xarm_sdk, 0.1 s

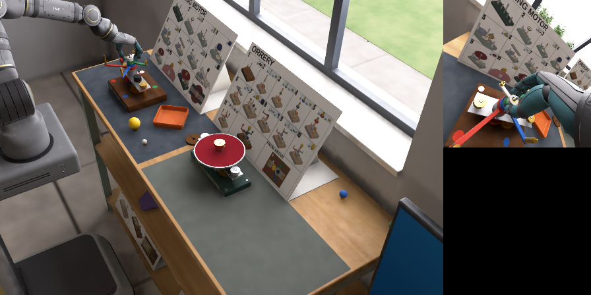R 483 246 141, 6 10 -99, 94 -33 2, 26, tips 13 20 105, 20 58 106, 6 59 105. Base. Camera 1 -1200 1043, 38 64 -66, 86 -51 0
arm.set_servo_cartesian([483.0, 245.7, 141.1, 178.8, -6.5, 70.7])
arm.set_gripper_position(274)
arm.move_thumb(12.7, 20.1, 104.8)
arm.move_index(20.5, 58.3, 105.7)
arm.move_middle(5.5, 59.1, 105.3)
base.move(0.0, 0.0, 0.0)

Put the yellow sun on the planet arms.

arm.set_servo_cartesian([482.5, 244.6, 154.6, 178.7, -6.5, 71.0])
arm.set_gripper_position(400)
arm.move_thumb(12.7, 12.1, 104.8)
arm.move_index(20.5, 66.3, 105.7)
arm.move_middle(5.5, 66.1, 105.3)
base.move(-0.1, 0.2, 0.0)
